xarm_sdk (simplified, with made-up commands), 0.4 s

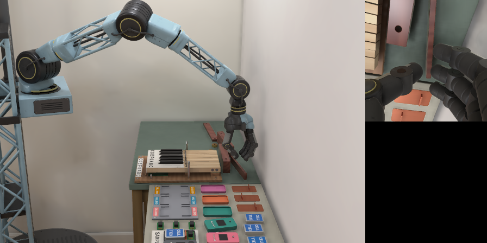R 791 -412 95, 7 -1 -100, 99 -12 7, 10, tips 0 -17 175, 30 17 178, 0 16 177, -30 17 177. Camera 6 -2009 833, 30 90 -32, 95 -32 0
arm.set_servo_cartesian([790.6, -411.6, 94.8, 176.0, 0.1, 83.1])
arm.set_gripper_position(55)
arm.move_thumb(0.0, -16.8, 174.5)
arm.move_index(30.3, 17.2, 177.9)
arm.move_middle(0.0, 16.3, 177.4)
arm.move_ring(-30.3, 16.7, 177.4)

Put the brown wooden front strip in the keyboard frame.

arm.set_servo_cartesian([801.0, -426.5, 68.6, 175.8, 0.1, 83.8])
arm.set_gripper_position(81)
arm.move_thumb(0.0, -20.1, 175.9)
arm.move_index(30.3, 17.4, 178.7)
arm.move_middle(0.0, 17.8, 177.8)
arm.move_ring(-30.3, 17.6, 178.1)
